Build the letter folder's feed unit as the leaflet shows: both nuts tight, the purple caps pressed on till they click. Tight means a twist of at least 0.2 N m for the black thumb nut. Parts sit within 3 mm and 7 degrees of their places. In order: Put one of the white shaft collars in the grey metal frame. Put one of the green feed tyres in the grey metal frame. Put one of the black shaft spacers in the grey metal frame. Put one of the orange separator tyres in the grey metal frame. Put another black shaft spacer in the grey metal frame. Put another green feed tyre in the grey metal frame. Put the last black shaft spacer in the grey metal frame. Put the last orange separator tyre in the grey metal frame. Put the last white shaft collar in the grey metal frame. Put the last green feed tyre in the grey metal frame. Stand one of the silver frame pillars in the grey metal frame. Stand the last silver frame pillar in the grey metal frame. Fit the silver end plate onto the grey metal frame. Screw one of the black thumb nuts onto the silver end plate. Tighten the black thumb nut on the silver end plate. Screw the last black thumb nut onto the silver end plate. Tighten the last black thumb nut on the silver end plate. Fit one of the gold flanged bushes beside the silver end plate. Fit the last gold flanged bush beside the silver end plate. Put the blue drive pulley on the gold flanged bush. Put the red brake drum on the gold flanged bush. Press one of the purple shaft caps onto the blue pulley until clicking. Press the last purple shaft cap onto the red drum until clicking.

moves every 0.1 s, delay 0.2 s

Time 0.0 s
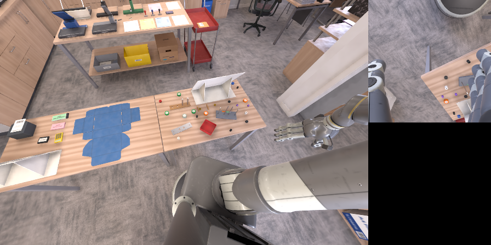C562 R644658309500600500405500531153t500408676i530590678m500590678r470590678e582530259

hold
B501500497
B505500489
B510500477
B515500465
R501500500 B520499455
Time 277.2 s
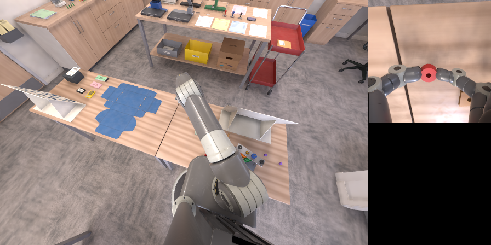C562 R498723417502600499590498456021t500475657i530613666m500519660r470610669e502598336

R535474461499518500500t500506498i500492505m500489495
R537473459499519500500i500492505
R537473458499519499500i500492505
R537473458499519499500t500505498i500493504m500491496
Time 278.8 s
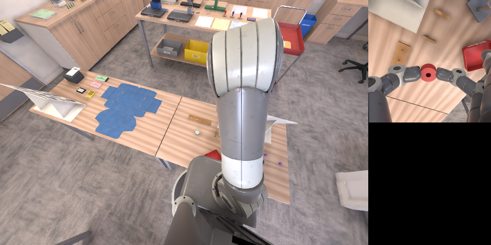C562 R562679345499600498499498400022t500474657i530597676m500520660r470606672e522535295

R541516456499520499500e520501509
R541516456499520500500
R540515455499520500500
R539515455500520499500
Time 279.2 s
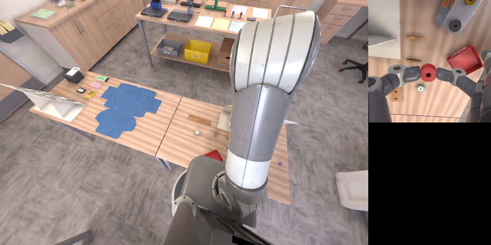C562 R582685323498600497464497407022t500474657i530597676m500520660r470606672e532534298

R537515458500519499500
R534514463499517499500
R524514474499512499500
R512513487500506499500
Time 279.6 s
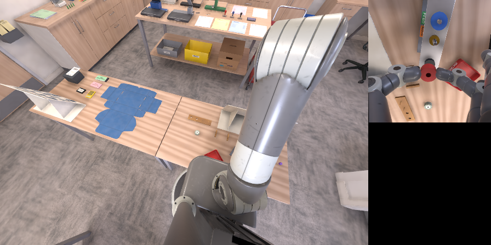C562 R596691307498600498442497419022t500474657i530597676m500520660r470606672e547537304

R504508495
hold
R500500500500500500500
hold
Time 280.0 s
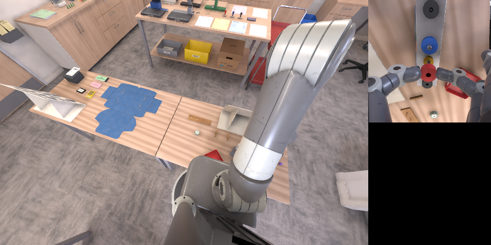C562 R599695303498600498437497422022t500474657i530597676m500520660r470606672e552539306

hold
hold
R500502500
R501504499
R501505499
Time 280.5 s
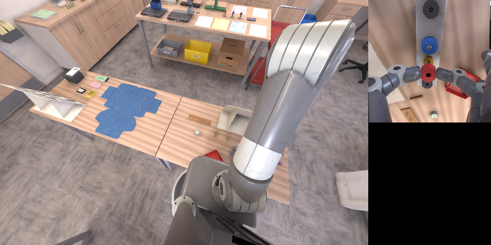C562 R599695303498600498437497422022t500474657i530597676m500520660r470606672e553540306

R500505500
R500505501
R500505500
hold
